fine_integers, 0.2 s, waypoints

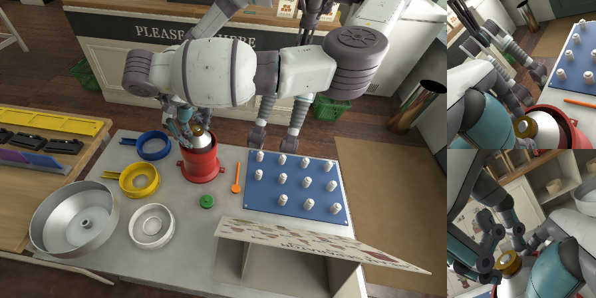R 574 -236 171, 12 86 -50, 99 -13 1, 49, tips 25 11 153, 24 106 155, 9 55 79. L 576 -229 213, 1 1 -100, 88 -47 0, 20, tips 22 -30 153, 23 -86 155, 9 -55 80. Camera 1017 26 712, -60 -22 -77, -37 93 3
57359,-23562,17053,-17007,-15015,-9942,4935,2500,1115,15348,2386,10633,15478,865,5548,7865,57602,-22868,21282,-26917,-16139,-170,2035,2192,-2989,15298,2319,-8583,15471,898,-5547,8047

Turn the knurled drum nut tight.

57345,-23521,16372,-17037,-14998,-9833,3418,1998,2058,15292,2284,9584,15478,858,5550,7973,57600,-22787,21293,-22799,-21606,-53,2076,2212,-3130,15297,2313,-8478,15430,899,-5520,8144
